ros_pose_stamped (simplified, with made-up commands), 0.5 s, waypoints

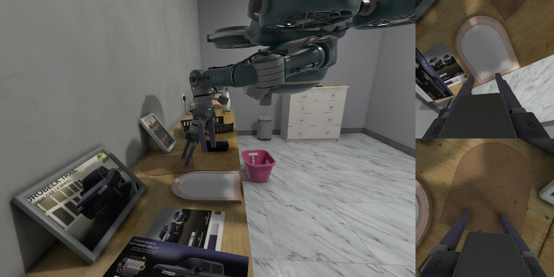R 460 -92 17, 42 3 -91, 8 -100 0, 70. L 390 149 161, -4 15 -99, -69 -72 -8, 50. Camera 522 784 409, -19 -93 -32, -97 22 -5
right_pose: {position: {x: 0.4598, y: -0.0923, z: 0.0167}, orientation: {x: -0.975, y: -0.041, z: -0.217, w: 0.008}}
right_gripper: {position: 0.0698}
left_pose: {position: {x: 0.3901, y: 0.1491, z: 0.1612}, orientation: {x: -0.927, y: 0.366, z: 0.047, w: 0.063}}
left_gripper: {position: 0.0502}

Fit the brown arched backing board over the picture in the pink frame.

right_pose: {position: {x: 0.4162, y: -0.0839, z: 0.0129}, orientation: {x: -0.982, y: 0.024, z: -0.187, w: -0.004}}
right_gripper: {position: 0.0700}
left_pose: {position: {x: 0.3521, y: 0.1615, z: 0.1905}, orientation: {x: -0.984, y: 0.159, z: 0.084, w: 0.016}}
